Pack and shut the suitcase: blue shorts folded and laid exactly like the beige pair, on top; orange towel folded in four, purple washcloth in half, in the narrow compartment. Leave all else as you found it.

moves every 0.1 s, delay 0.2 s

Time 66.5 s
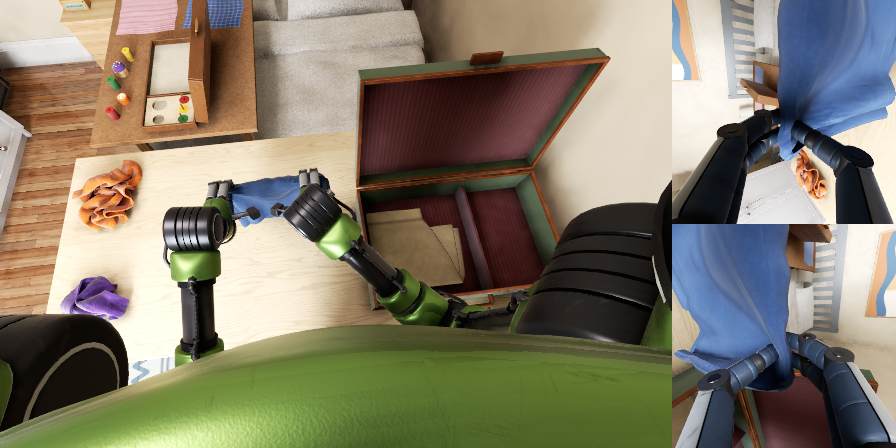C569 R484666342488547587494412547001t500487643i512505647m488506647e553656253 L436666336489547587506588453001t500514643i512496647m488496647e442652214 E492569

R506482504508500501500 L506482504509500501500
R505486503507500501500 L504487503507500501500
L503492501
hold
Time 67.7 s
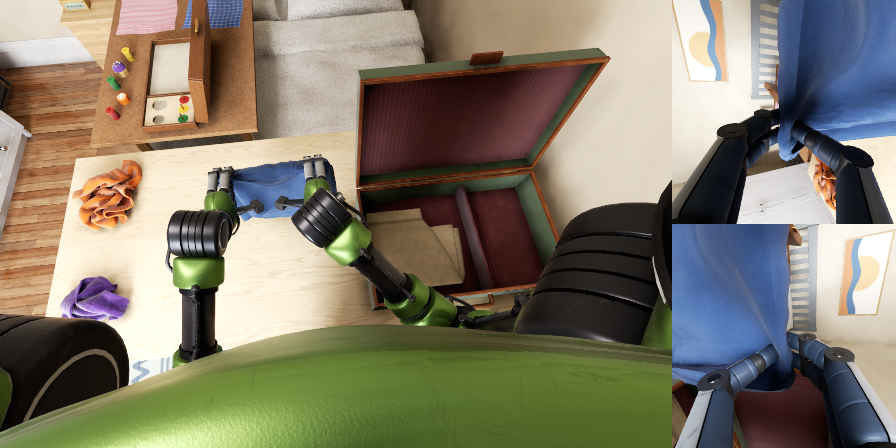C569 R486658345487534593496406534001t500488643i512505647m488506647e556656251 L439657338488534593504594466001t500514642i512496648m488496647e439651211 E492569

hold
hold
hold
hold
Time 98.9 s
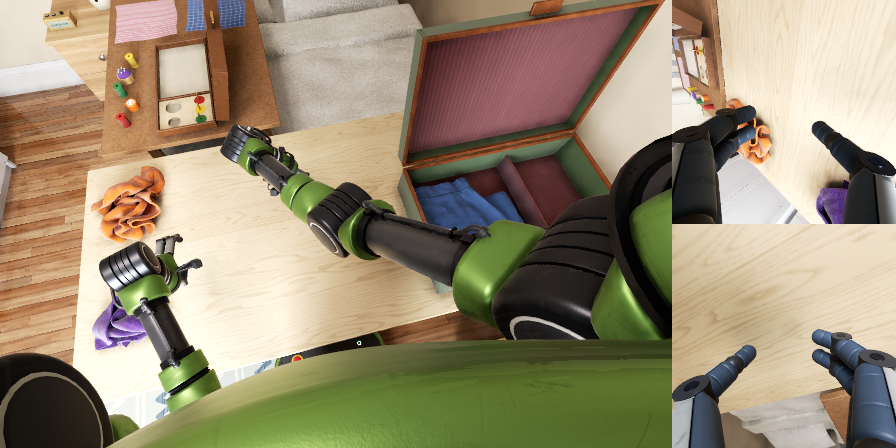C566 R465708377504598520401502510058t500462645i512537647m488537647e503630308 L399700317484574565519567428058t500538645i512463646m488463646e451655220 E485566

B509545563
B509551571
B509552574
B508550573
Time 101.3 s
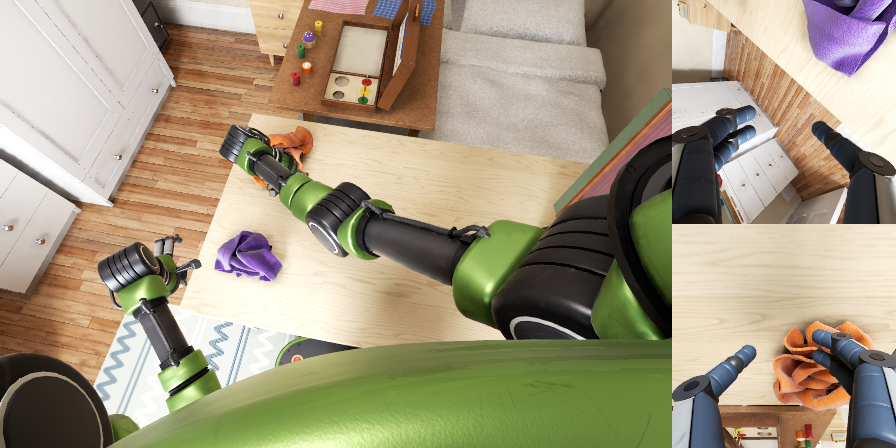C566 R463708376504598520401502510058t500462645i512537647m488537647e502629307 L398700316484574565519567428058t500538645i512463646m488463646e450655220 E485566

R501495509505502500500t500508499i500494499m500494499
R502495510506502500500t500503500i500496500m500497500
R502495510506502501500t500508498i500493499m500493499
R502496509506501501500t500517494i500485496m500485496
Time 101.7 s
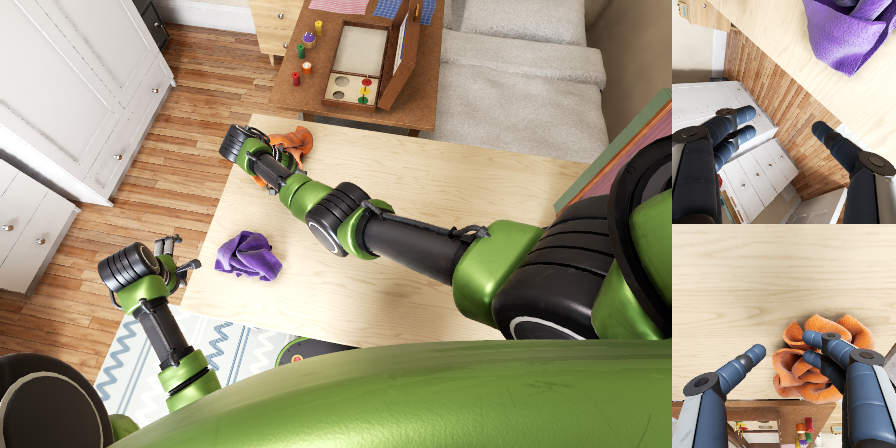C566 R463707379504597524401502512037t500473645i512527647m488527647e502629308 L398700316484574565519567428058t500538645i512463646m488463646e450655220 E485566

R502497506505501501500t500503499i500497499m500497499
R501498505504501500500t500494502i500504501m500504501
R501498502
hold
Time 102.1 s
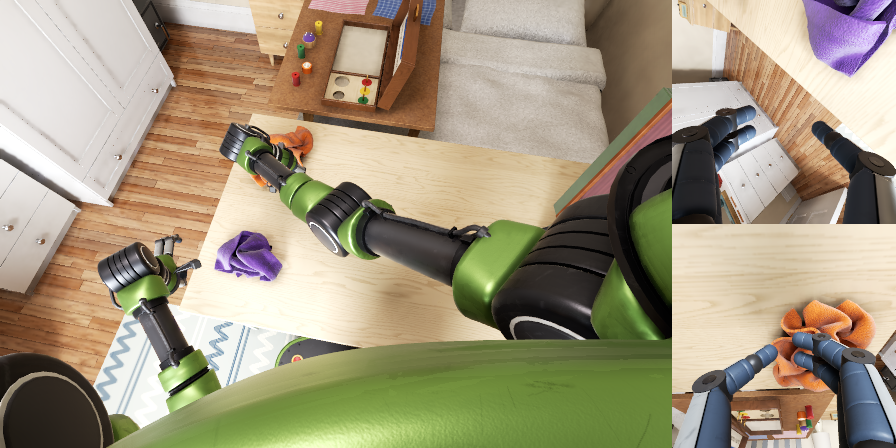C566 R464706382504595531401500513013t500486642i512516644m488516644e502629308 L398700316484574565519567428058t500538645i512463646m488463646e450655220 E485566

hold
hold
R501502499 L501501499
R501508499e499507501 L501508499e499509501
R501517499e499516501 L501517499e499518501
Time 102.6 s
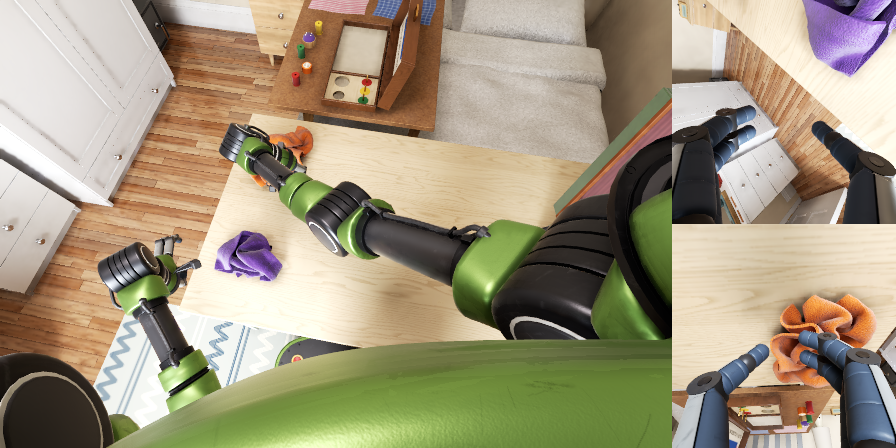C566 R464706383505594532401500514031t500476645i512524646m488524646e502629308 L398700316484574565519567428058t500538645i512463646m488463646e450655220 E485566

R501526499e499524502 L501526499e499526501
R501530500e498525502 L501530500e499528501
R501531500e498525503 L501531500e499528500
R501526500e500527501 L501526499e499528501
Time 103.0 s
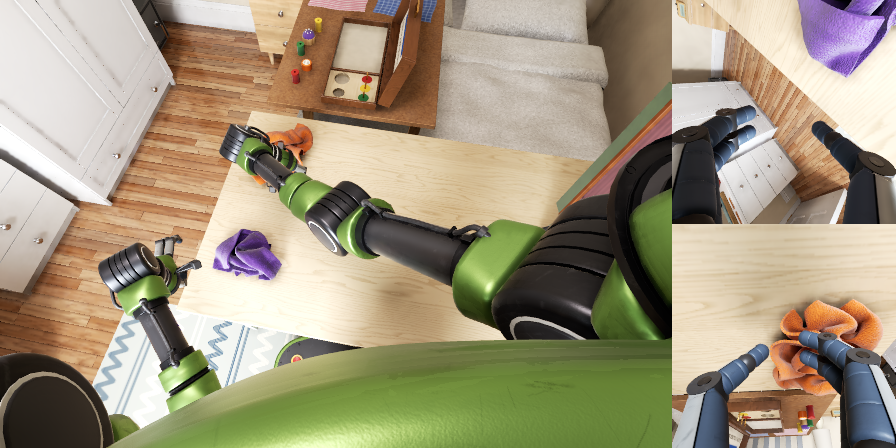C566 R464706383505595532401500514031t500476645i512524646m488524646e502629308 L398700316484574565519567428058t500538645i512463646m488463646e450655220 E485566

R502517499e501525499 L501517499e499524501
hold
hold
hold
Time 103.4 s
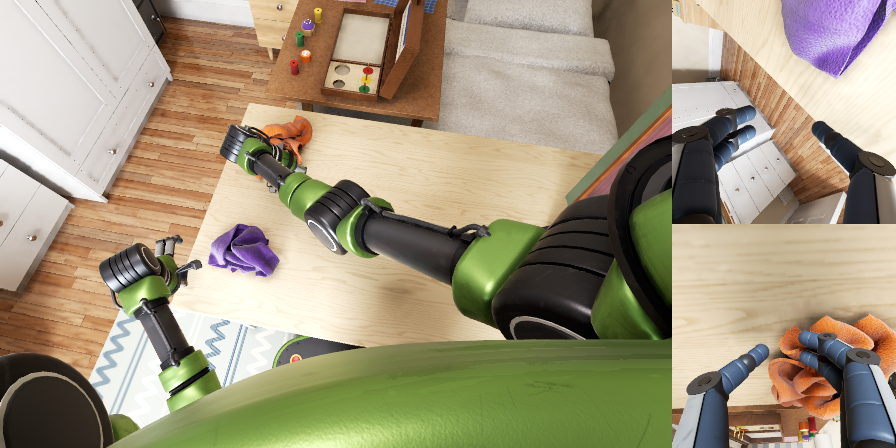C566 R464707383505595532401500514031t500476645i512524646m488524646e502629308 L398700316484574565519567428058t500538645i512463646m488463646e450655220 E485566

hold
hold
R501500499
R501501499
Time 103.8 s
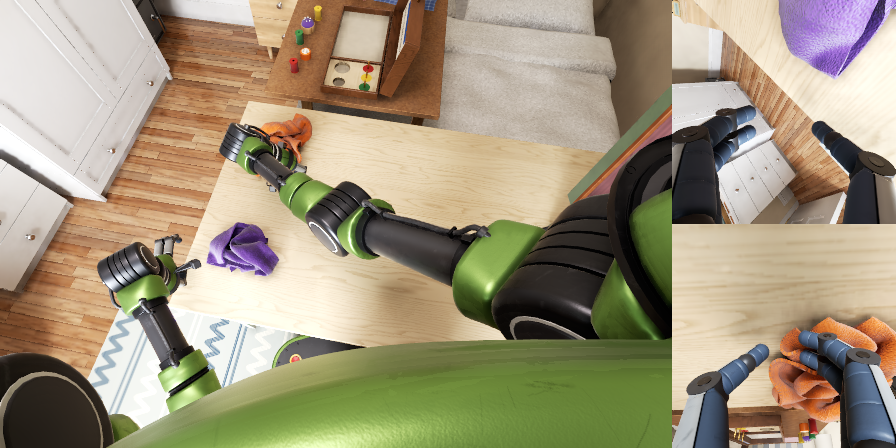C566 R464706383505595532401500514031t500476645i512524646m488524646e502629308 L398700316484574565519567428058t500538645i512463646m488463646e450655220 E485566

R501503499
R502504499
R502506499
R503507499
R502506499
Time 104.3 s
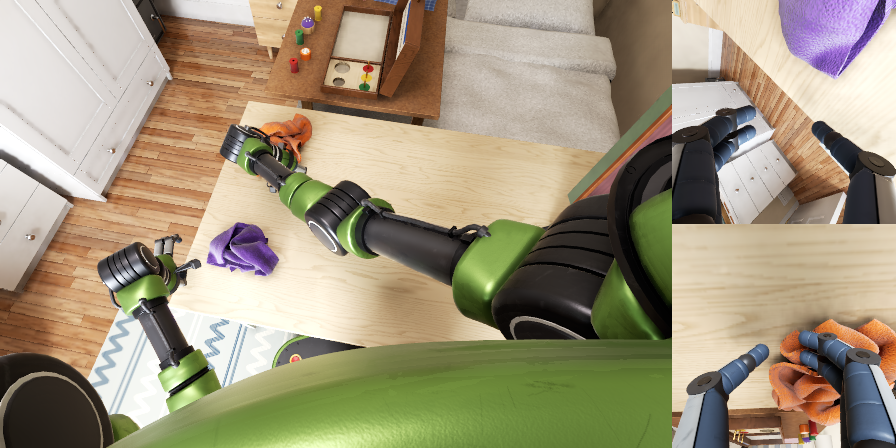C566 R464707383505595532401500514031t500476645i512524646m488524646e502629308 L398700316484574565519567428058t500538645i512463646m488463646e450655220 E485566

R502505499
R502504500
R502503499
hold
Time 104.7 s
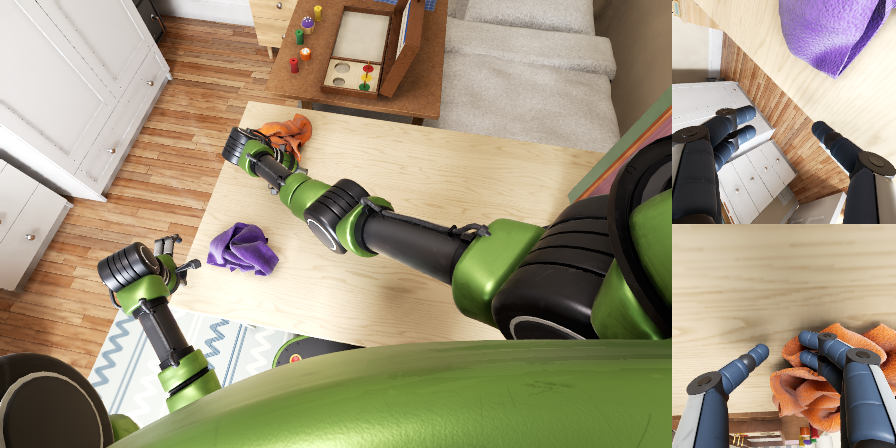C566 R464709383505594532401500514031t500476645i512524646m488524646e501628309 L398700316484574565519567428058t500538645i512463646m488463646e450655220 E485566

hold
Rt500503500i500496500m500497500
Rt500504500m500496500
Rt500504500i500496500m500496500
Rt500504500i500496500m500496500
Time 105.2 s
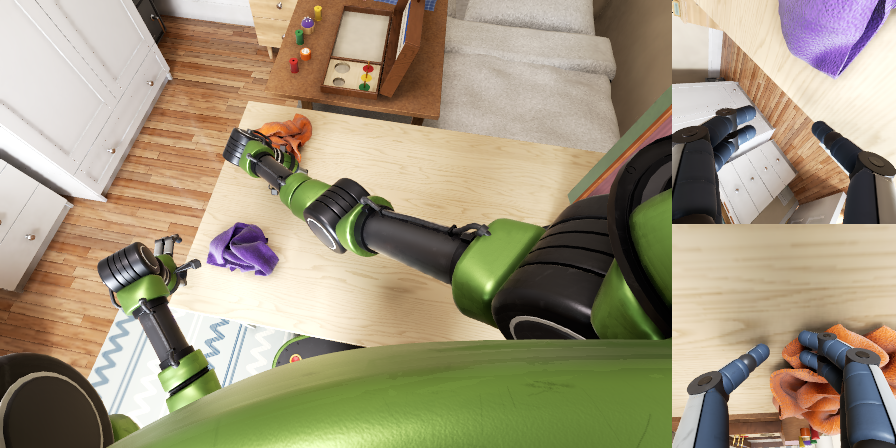C566 R464710383504594532401500514028t500477645i512523646m488523646e501628309 L398700316484574565519567428058t500538645i512463646m488463646e450655220 E485566

Rt500504500i500496500m500496500
Rt500504500i500496500m500496500
Rt500504500i500496500m500496500
Rt500504500i500496500m500496500
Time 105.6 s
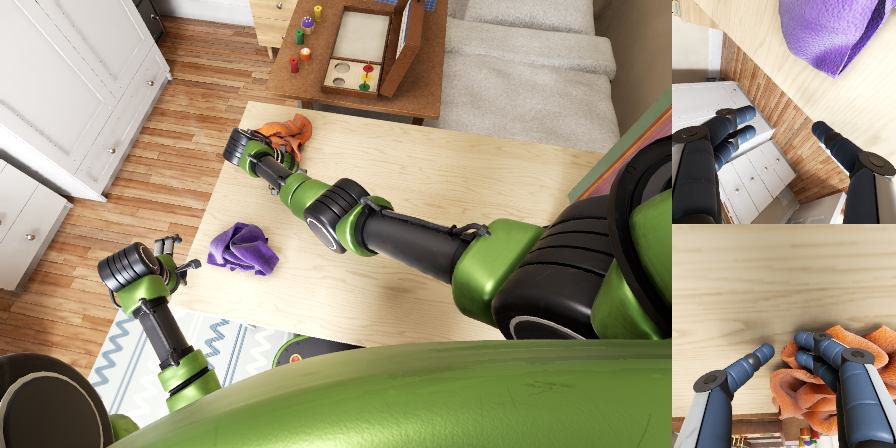C566 R464710383504595532401500514019t500482645i512519646m488518646e501628309 L398700316484574565519567428058t500538645i512463646m488463646e450655220 E485566

Rt500504500i500496500m500496500
Rt500504500i500496500m500496500
Rt500504500i500496500m500496500
Rt500504500i500496500m500496500
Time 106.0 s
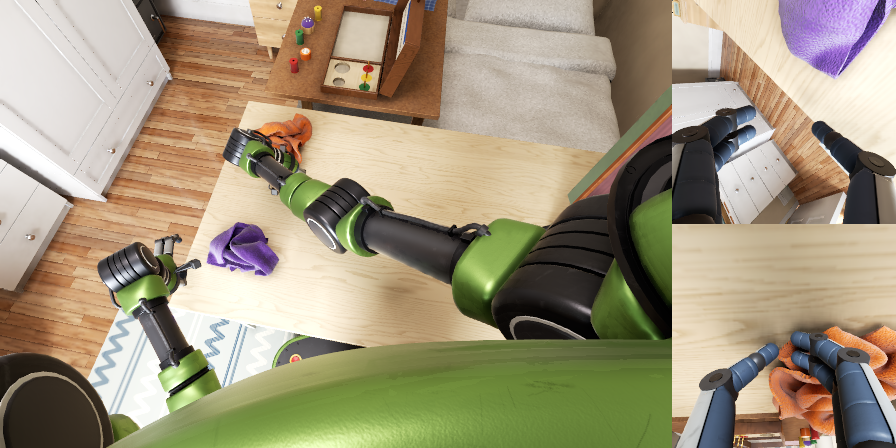C566 R464710383504595532401500514011t500486645i512515646m488514646e501628309 L398700316484574565519567428058t500538645i512463646m488463646e450655220 E485566

Rt500504500i500496500m500496500
Rt500504500i500496500m500495500
Rt500504500i500496500m500495500
Rt500504500i500496500m500495500
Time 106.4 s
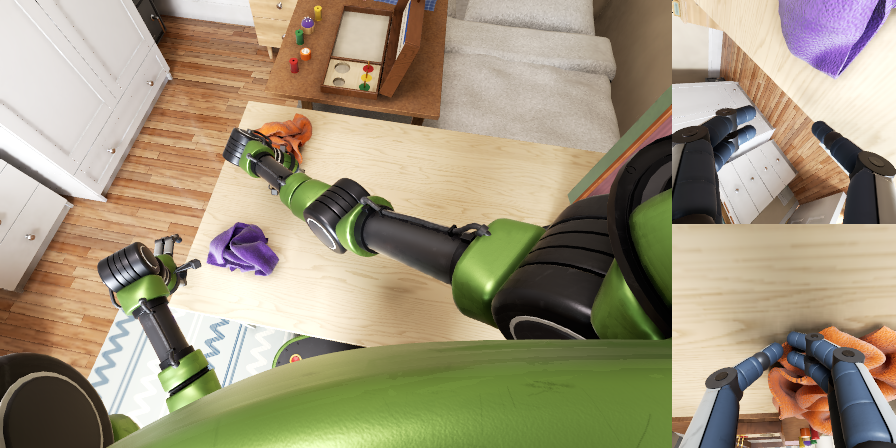C566 R464710383504595532401500514002t500491645i512511646m488509646e501628309 L398700316484574565519567428058t500538645i512463646m488463646e450655220 E485566

Rt500504500i500496500m500495500
Rt500504500i500496500m500495500
Rt500504500i500496500m500495499
Ri500495500m500495499
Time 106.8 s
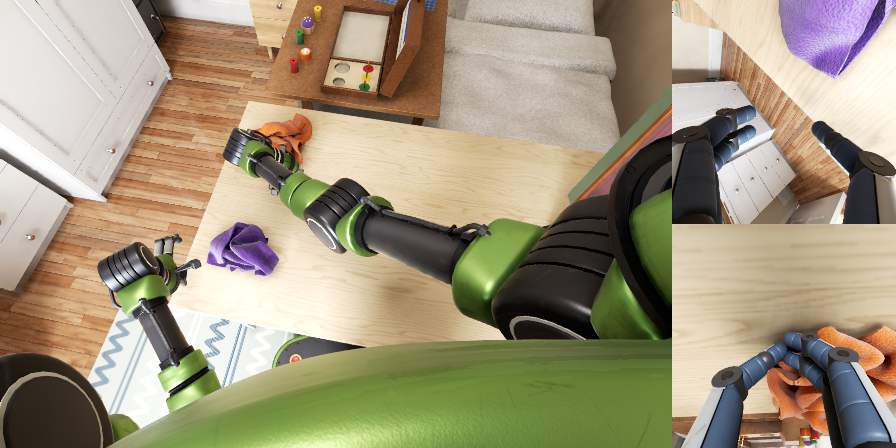C566 R464710383504595532401500514000t500495645i512508646m488505647e501628309 L398700316484574565519567428058t500538645i512463646m488463646e450655220 E485566

Ri500495500
Ri500495500
R502501500t500508496i500495498m500493497
Rt500519489i500487493m500484492
Rt500528482i500480488m500477487
Rt500529480i500478487m500475485
Rt500526482
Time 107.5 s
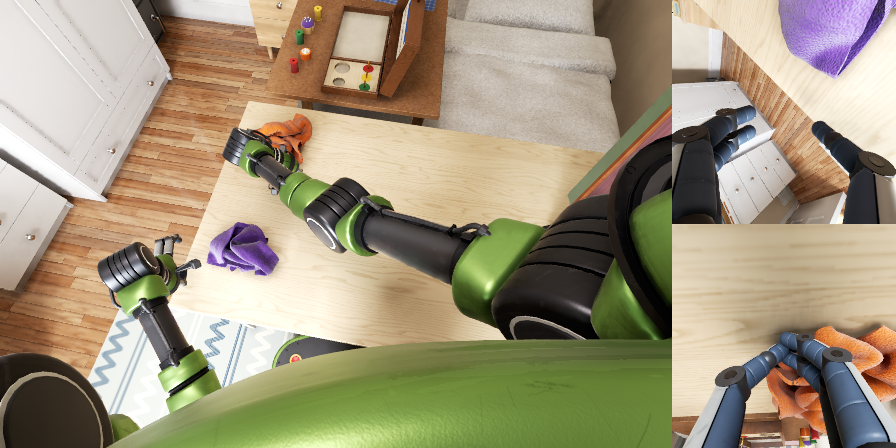C566 R464710383504595532401500514000t500497646i512504647m488503647e501628309 L398700316484574565519567428058t500538645i512463646m488463646e450655220 E485566

Rt500522485i500482490m500480488
R501498499500499500500t500505495i500497497m500497496
R501497498t500479502i500519501m500514500
R501495498499499500500t500467503i500526502m500529502
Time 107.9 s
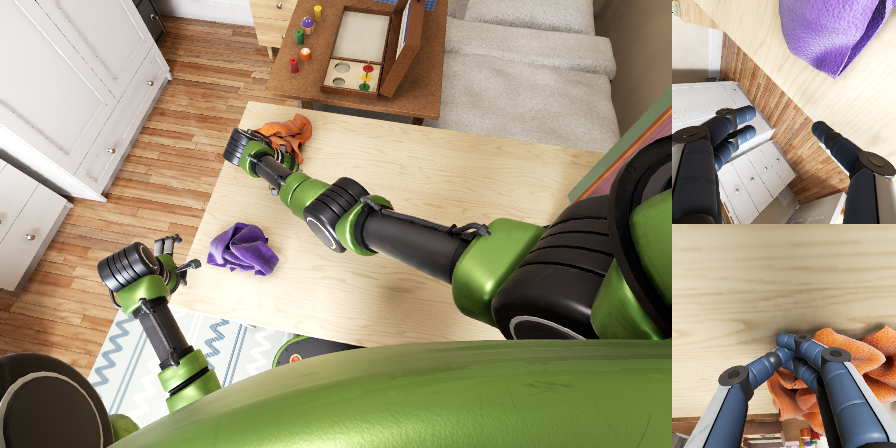C566 R464710383505595532401500514000t500503643i512501645m488498645e501628309 L398700316484574565519567428058t500538645i512463646m488463646e450655220 E485566

R501494498499498500500
R502493498t500476502i500520501m500526502
R502493497499498500500
R502493497499498500500
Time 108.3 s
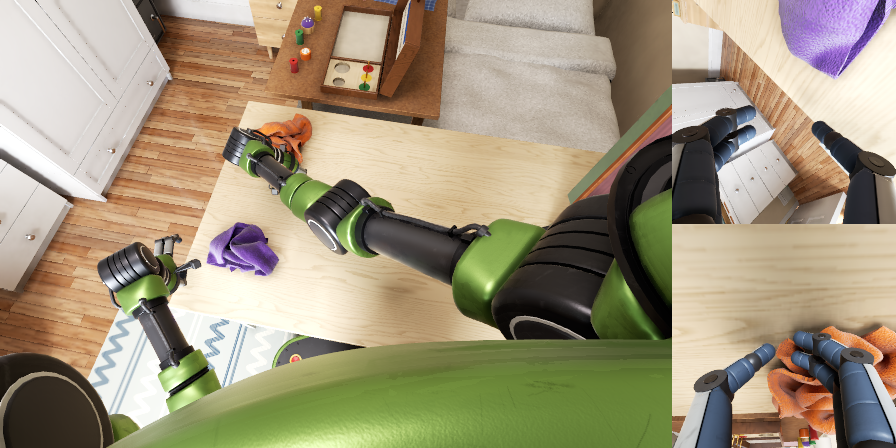C566 R464709383504595531401500513026t500477645i512522647m488519647e502628308 L398700316484574565519567428058t500538645i512463646m488463646e450655220 E485566

R502492497499497501500m500503500
R502492497499497501500
R502492497499497500500
R501492497499497500500
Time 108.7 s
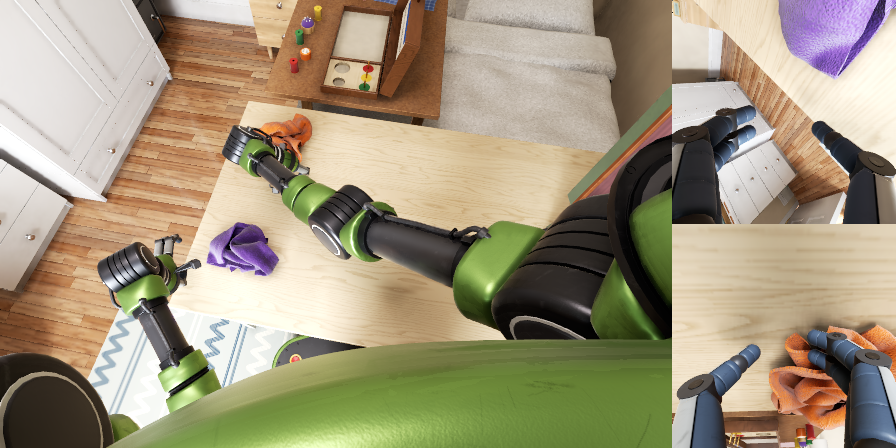C566 R465707382503595531401500510050t500466645i512533647m488533647e503631307 L398700316484574565519567428058t500538645i512463646m488463646e450655220 E485566

R501492497
R501492497498498500500
R502492497498498500500
R502493498
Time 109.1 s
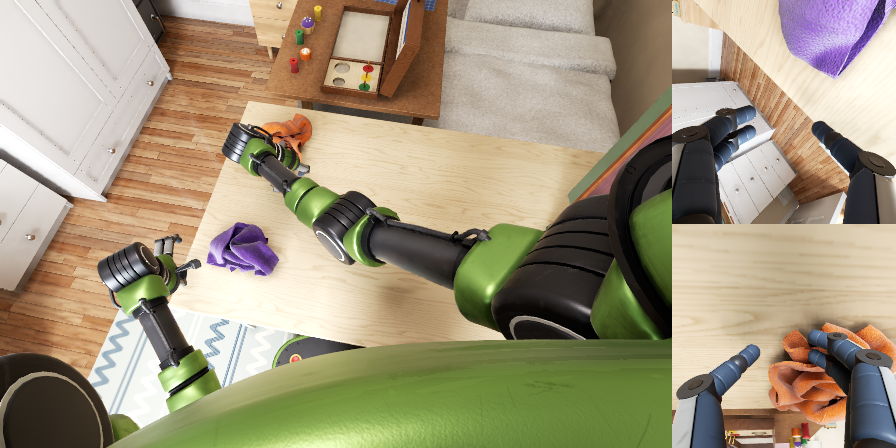C566 R465704381502596529400500507050t500466645i512533646m488533647e505633305 L398700316484574565519567428058t500538645i512463646m488463646e450655220 E485566

R502494498499498500500
hold
R501496499
R501498499500499500500
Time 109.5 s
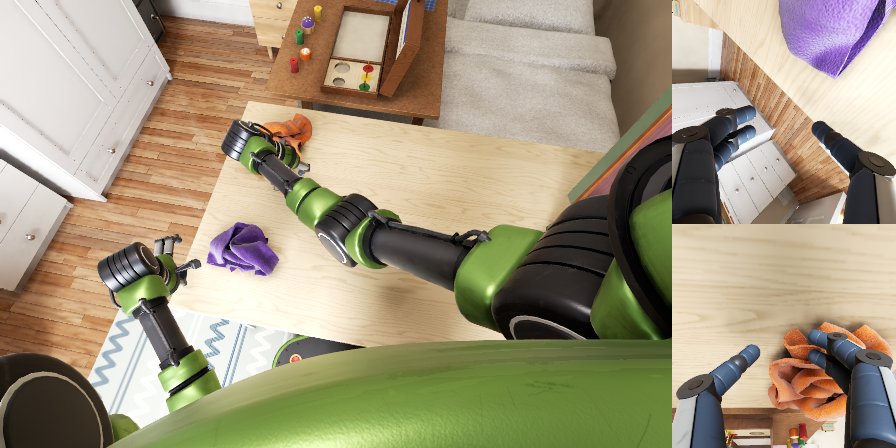C566 R465702381501596528400500505050t500466645i512533646m488533647e506634304 L398700316484574565519567428058t500538645i512463646m488463646e450655220 E485566

R501498499
hold
hold
hold
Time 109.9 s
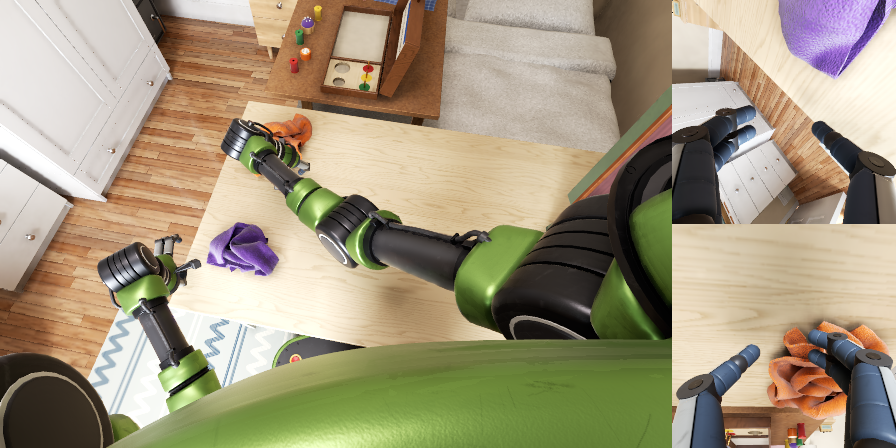C566 R465702380501596527400500503050t500466645i512533646m488533647e506634304 L398700316484574565519567428058t500538645i512463646m488463646e450655220 E485566

R501499500499498500500t500505500i500495500m500496500
R501499500499496500500t500508499i500494499m500494499
R500500501498494500500t500503500i500497500m500497500
R500500502497491500500t500507498i500494499m500494499
R500500503495489500500t500499500i500500501m500500501
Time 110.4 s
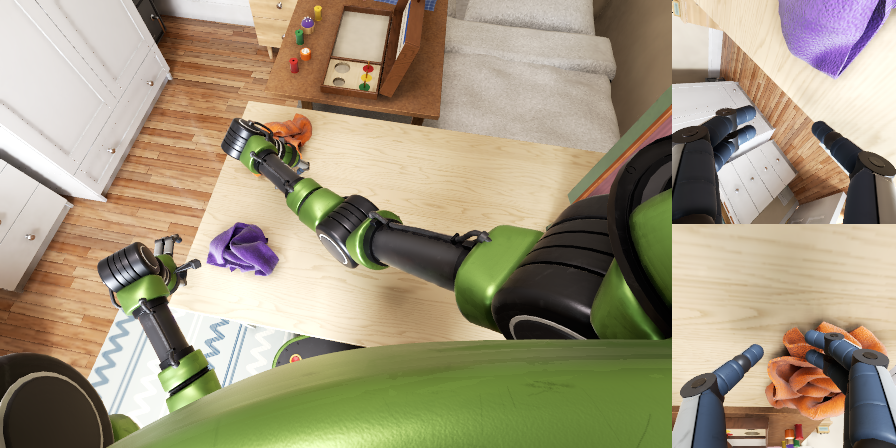C566 R465701381501596527400500500041t500471645i512529646m488529646e506634304 L398700316484574565519567428058t500538645i512463646m488463646e450655220 E485566

R500500504494486500500
R500501504494485500500t500497501m500502500
R499502503494484500500
R499502503494484499500
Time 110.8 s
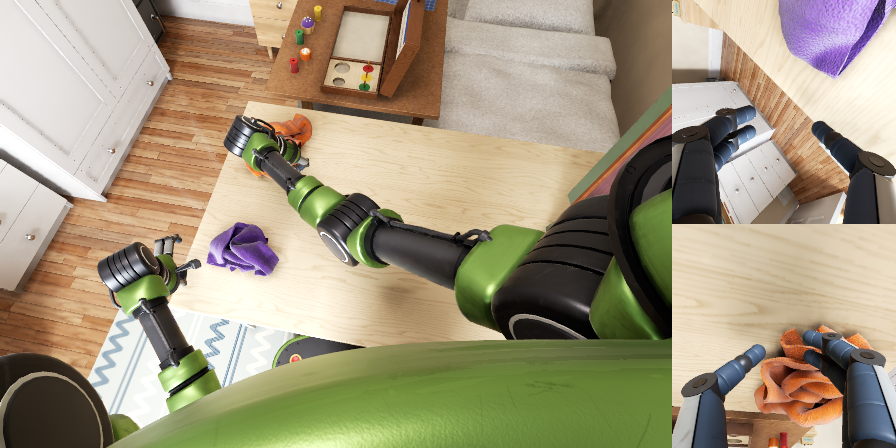C566 R465702382498598521401500487040t500471645i512528647m488528647e507634305 L398700316484574565519567428058t500538645i512463646m488463646e450655220 E485566

R499503503494484499500
R500503504494484499500
R500504503494484500500
R500505503494485500500
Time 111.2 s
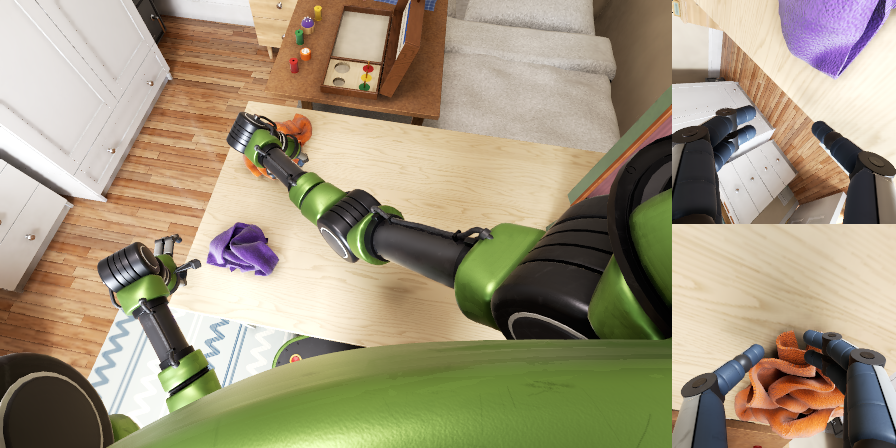C566 R464703383495599513405500469041t500470645i512528647m488529646e507633306 L398700316484574565519567428058t500538645i512463646m488463646e450655220 E485566

R500507503494486499500
R499510503495489499500
R499512503497491499500
R499513501498494499500
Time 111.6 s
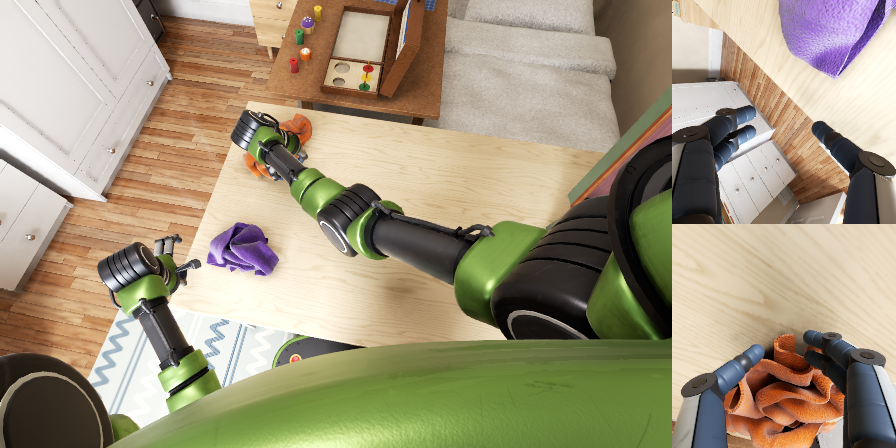C566 R464705384495600504412497453041t500470645i512528647m488529646e507632308 L397700316484574565519567428058t500538645i512463646m488463646e449655220 E485566

R500512501499496499500
R500509500499497499500
R501506500
R501503500
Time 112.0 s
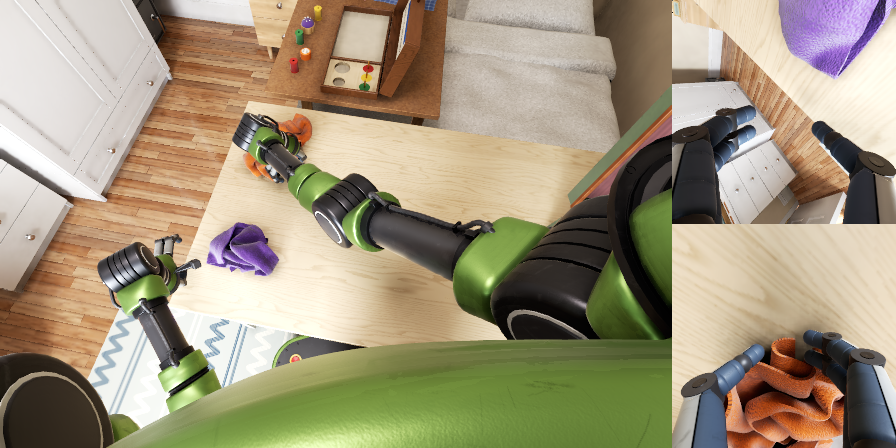C566 R463710385496600501415497447041t500470645i512528647m488529646e505628311 L398700316484574565519567428058t500538645i512463646m488463646e450655220 E485566

hold
hold
Rm500500501
hold
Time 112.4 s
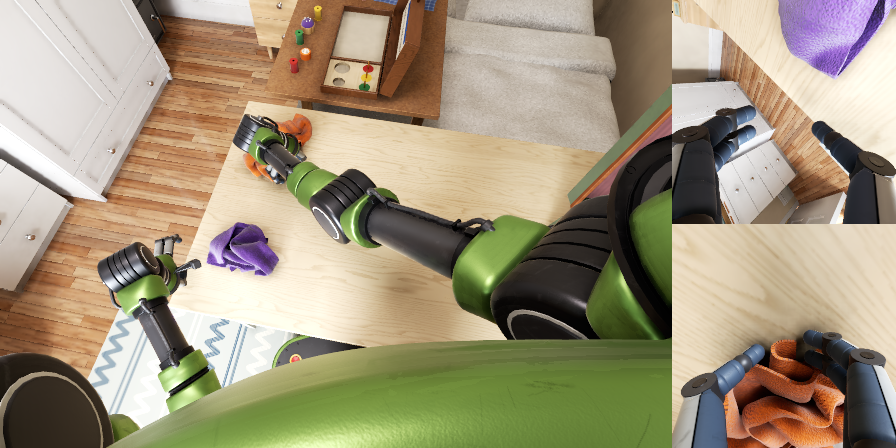C566 R463711385496600501416497446041t500471645i512528647m488529646e503627313 L398700316484574565519567428058t500538645i512463646m488463646e450655220 E485566

hold
R501501499t500504500i500494499m500495500
R500501500i500494500
R500501501t500504500m500495500
R499500501t500504500i500495500m500495500
R500500501t500504500i500495500m500495500
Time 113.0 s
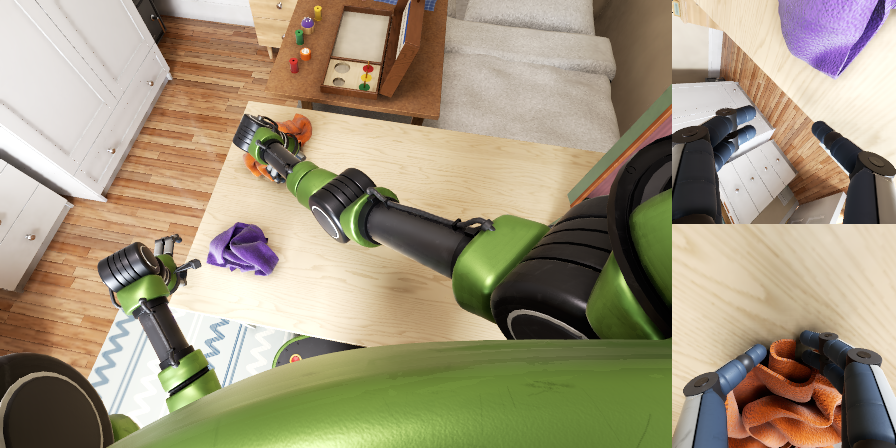C566 R463711385496600501416497446034t500473645i512524647m488526647e503626313 L397700316484574565519567428058t500538645i512463646m488463646e449655220 E485566

Rt500504500i500494500m500495500
Rt500504500i500495500m500495500
Rt500504500i500495500m500495500
Rt500504500i500494500m500495500
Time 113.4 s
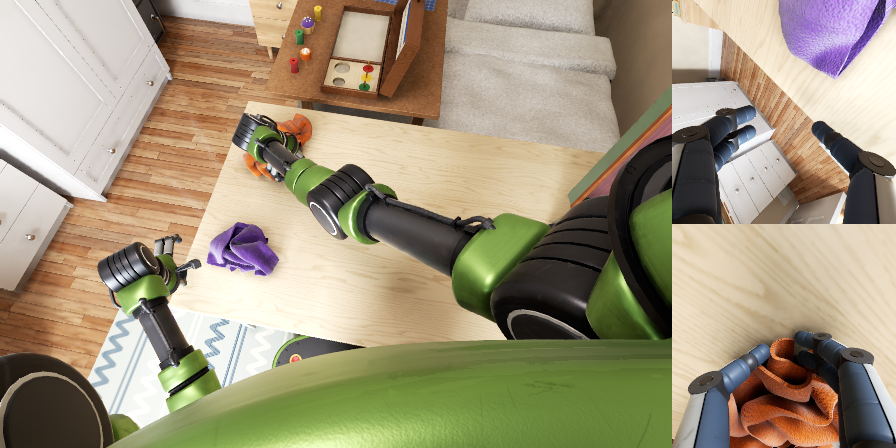C566 R462711386496600501416497445025t500477645i512518647m488521646e503625314 L398700316484574565519567428058t500538645i512463646m488463646e450655220 E485566

Rt500504500i500494500m500495500
Rt500504500i500494500m500495500
Rt500504500i500494499m500495500
Rt500504500i500494499m500495500
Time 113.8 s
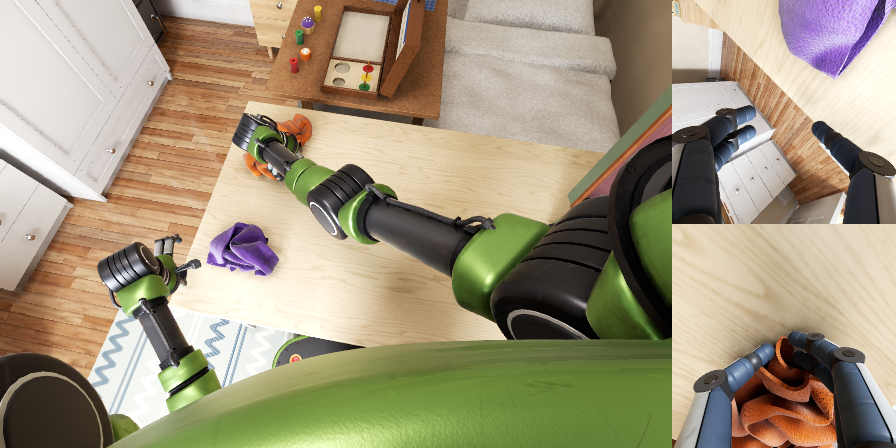C566 R462711386496600501416497446015t500482645i512512647m488516647e503625314 L398700316484574565519567428058t500538645i512463646m488463646e450655220 E485566

Rt500504500i500494500m500495500
Rt500504500m500495500
Rt500504500i500495500m500495500
Rt500504500i500495500m500495500
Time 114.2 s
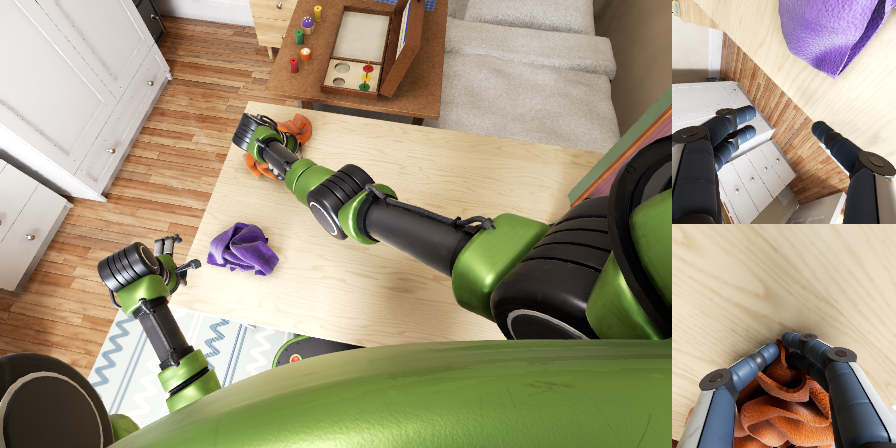C566 R462711386496600501416497446005t500486645i512506647m488511647e503625314 L398700316484574565519567428058t500538645i512463646m488463646e450655220 E485566

Rt500505500m500494500
Rt500506500m500494500
Rt500502499m500493499
Rt500508497i500493497m500493497
Rt500519491i500484492m500484492
R502500498t500529484i500477487m500477487
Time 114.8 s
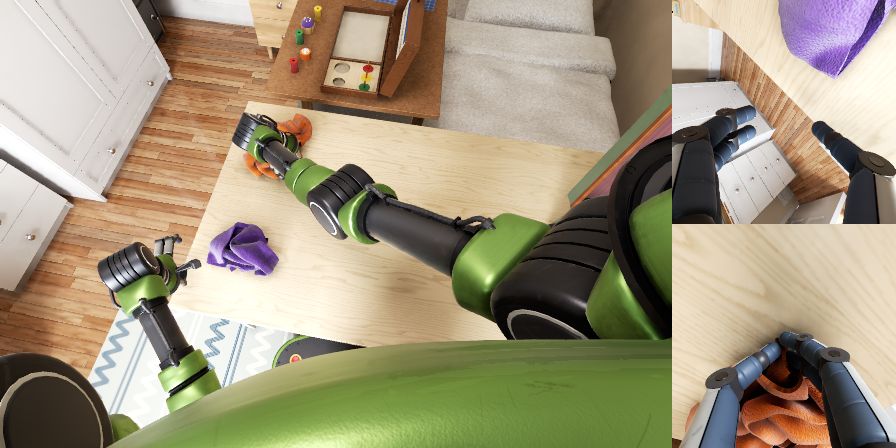C566 R462710386496600501416497446000t500488647i512504648m488507648e502625314 L397700316484574565519567428058t500538645i512463646m488463646e449655220 E485566

R504496497t500531481i500475485m500475486
R506491495501500500500
R509484493503500501500
R511479490504500501500
R514474488504500501500t500528483i500479487
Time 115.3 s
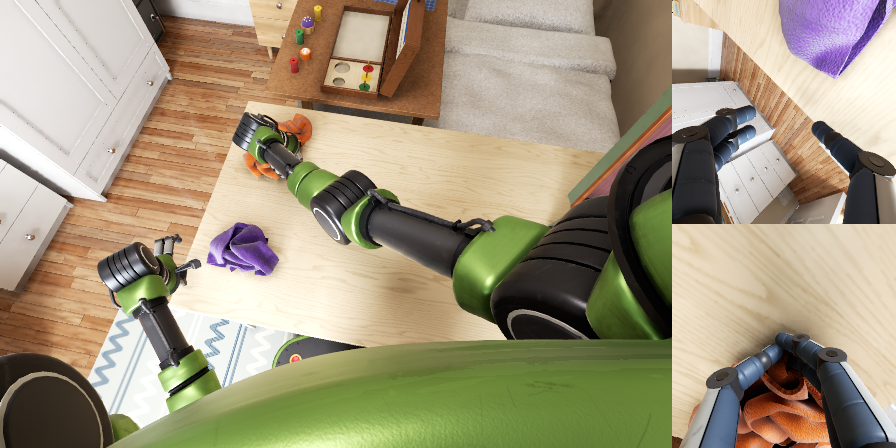C566 R463709385496600501416498446000t500491645i512499646m488505647e504627312 L398700316484574565519567428058t500538645i512463646m488463646e450655220 E485566

R516471487505500500500
R518470487505500499500
R520470486505501499500
R521471486505502498500
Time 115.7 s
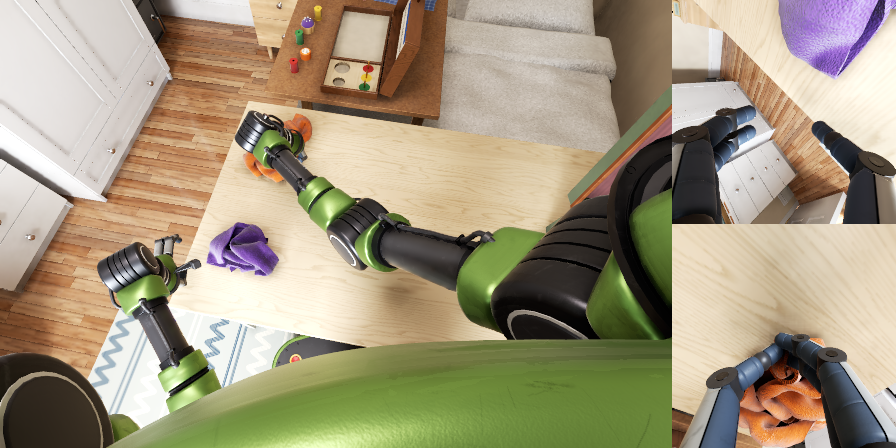C566 R467701382495600507416500445000t500491645i512499646m488505647e511637304 L398700316484574565519567428058t500538645i512463646m488463646e450655220 E485566

R522472486505502498500
R523473487505502497500
R524474487504501497500
R525475487504501498500
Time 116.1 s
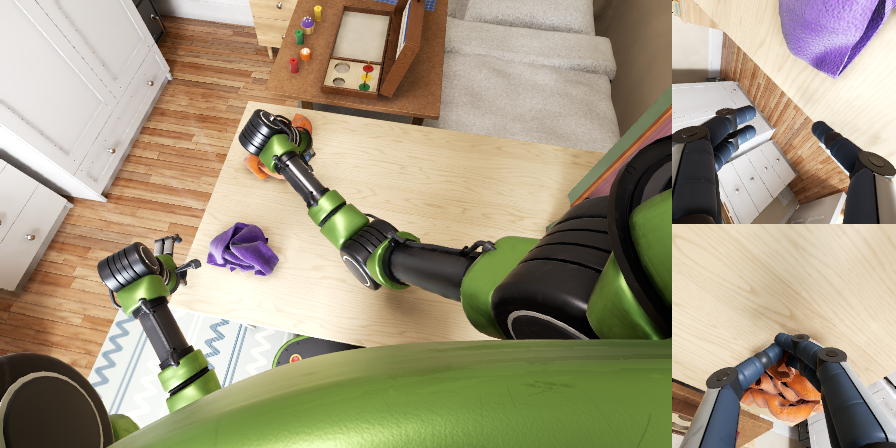C566 R473692378497599512415504447000t500491645i512499646m488505647e517643296 L397700316484574565519567428058t500538645i512463646m488463646e449655220 E485566

R526477487505502498500
R528478486505502498500
R528479486505502497500
R529480486505502497500
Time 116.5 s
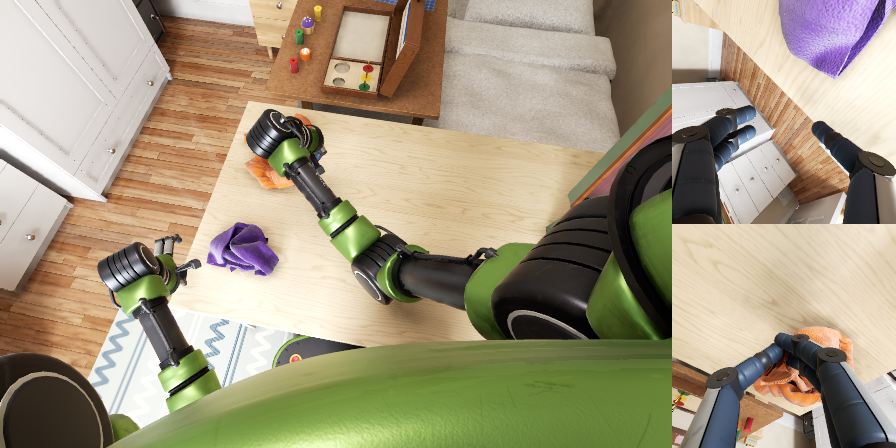C566 R483683373500598518415510449000t500491645i512499646m488505647e522648291 L397700316484574565519567428058t500538645i512463646m488463646e449655220 E485566

R530481486505502498500
R531483486504502498500
R531484486504502499500
R531485486503502499500
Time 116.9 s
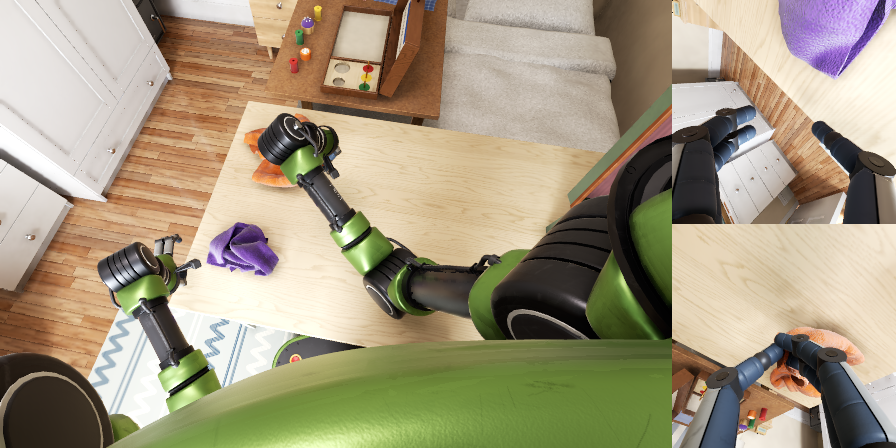C566 R492676369503597524414515451000t500491645i512499646m488505647e527651285 L397700316484574565519567428058t500538645i512463646m488463646e449655220 E485566

R532486485503502500500
R532488485502502500500
R533489484502502500500
R533490485502502500500
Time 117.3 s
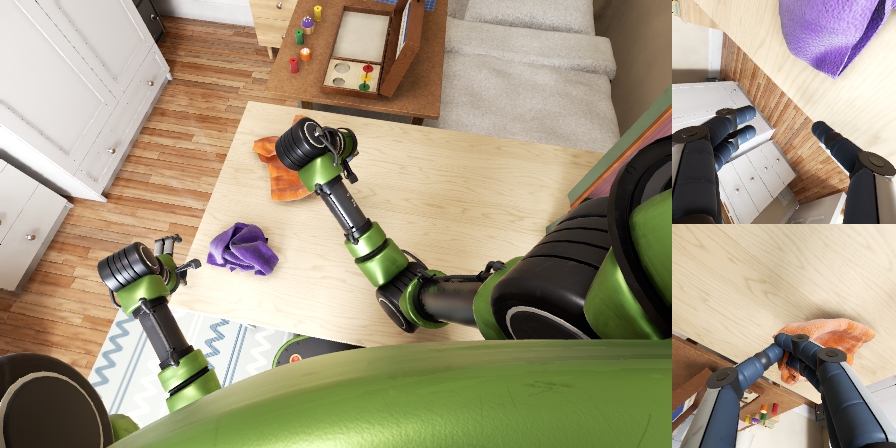C566 R502671364504596528413517454000t500491645i512499646m488505647e533654279 L397700316484574565519567428058t500538645i512463646m488463646e449655220 E485566

R533490484503503500500
R533491484
R533492484503503500500
R533493484
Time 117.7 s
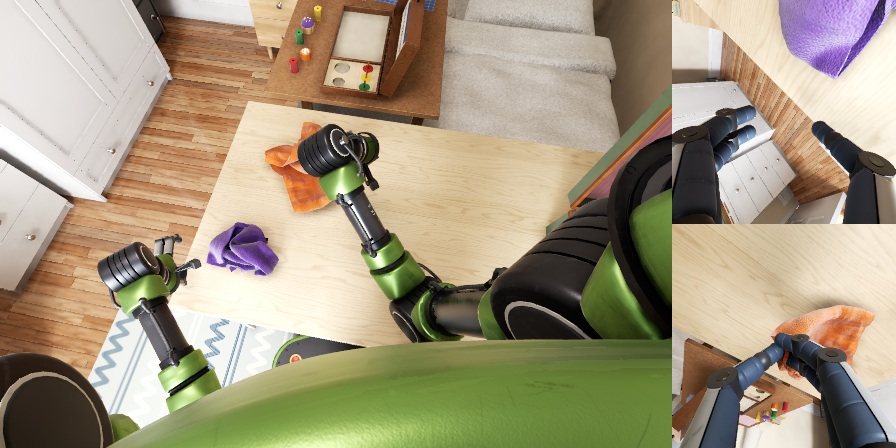C566 R513668359505595530412518456000t500492645i512499646m488505647e539655273 L397700316484574565519567428058t500538645i512463646m488463646e449655220 E485566

R532494485502502500500
R528494487502502500500
R523495489
R517496492
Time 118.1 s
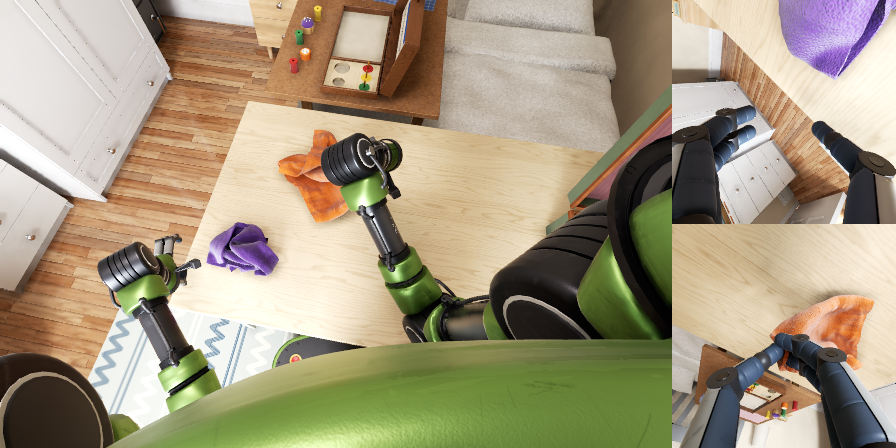C566 R524665354505595532411519459000t500492645i512499646m488505647e545657265 L397700317484574565519567428058t500538645i512463646m488463646e449656220 E485566

R512498494501501499500
hold
hold
hold
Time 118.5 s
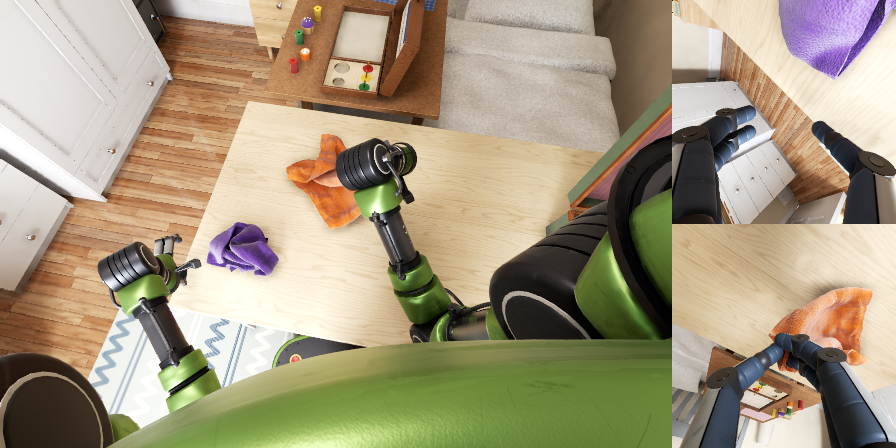C566 R530664352506594533410519460000t500492645i512499646m488505647e548657261 L397700317484574565519567428058t500538645i512463646m488463646e449656221 E485566

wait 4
R500500499
hold
hold
R501500498500500501500 L501498498499502501500t500497500i500502500m500502500
R502501496 L501497497499504502500t500487498i500509499m500509499
R505503495500501501500 L501494496498507503500t500497500i500503500m500503500
R506505493 L501492496497509505500t500486497i500512498m500512498
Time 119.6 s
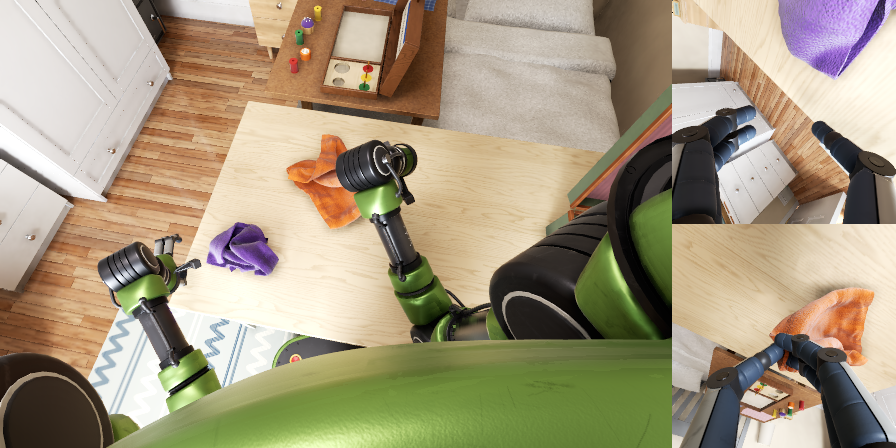C566 R530665352506594533410520461000t500492645i512499646m488505647e548657260 L397700316484574565518567428058t500538645i512463646m488463646e449656220 E485566

R508507492499501500500 L501490495495512506500t500503501i500499501m500499501
R509508491499501500500 L502489494494515507500t500504501
R511509490499501501500 L503488494494517508500m500495501
R511509490499502501500 L504488495494517508500
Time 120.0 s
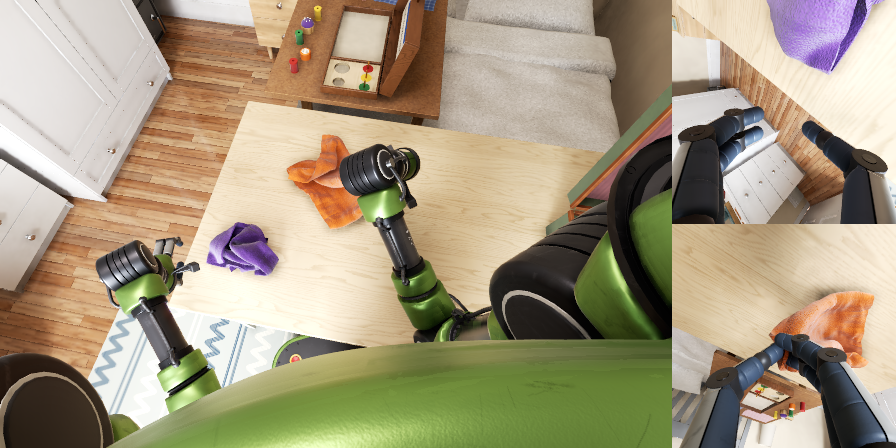C566 R532666350506594533410519461000t500492645i512499646m488505647e550657258 L398697315486576564508565424038t500527644i512472645m488472646e449656220 E485566

R511510489 L507488496495517508500i500499500
R511510490499502500500 L509488497495518507500
R511510490 L512489498495518507500
R511509490499501501500 L514490500496518507500
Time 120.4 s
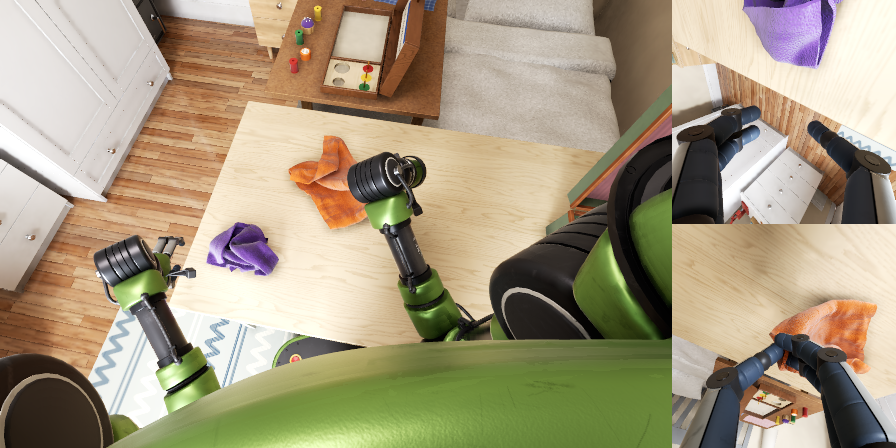C566 R535669347505595532409518463000t500492645i512499646m488505647e552656253 L399693314492579561487559421050t500534645i512467647m488467647e448656221 E485566

R510509489499501501500 L517491501496518507500
R510510489499502501500 L520492502497518506500
R511510489 L523492504497519506500
R511510490499502500500 L526493506498519506500
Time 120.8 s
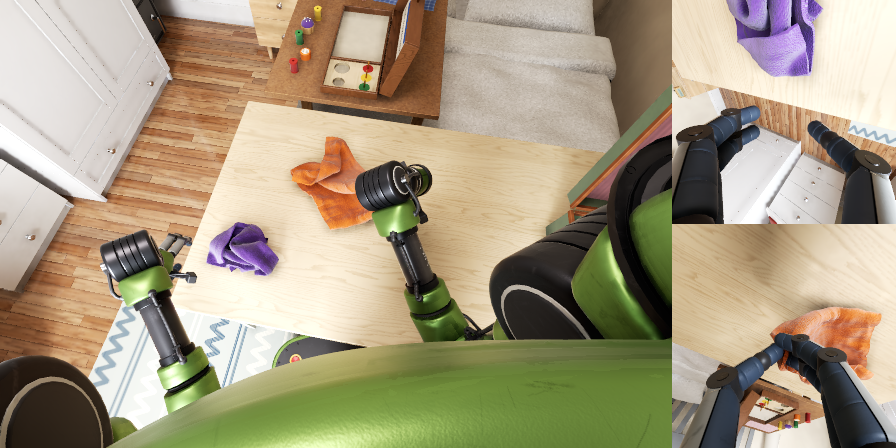C566 R538673344505595530408517464000t500492645i512499646m488505647e554656248 L403690314498582558465553423050t500534645i512467647m488467647e448656220 E485566

R511509490 L529493508498519506500
R510509490499502501500 L532494509498519505500
R511509489 L535495510499519505500
R511510490499502501500 L537496511499519505500
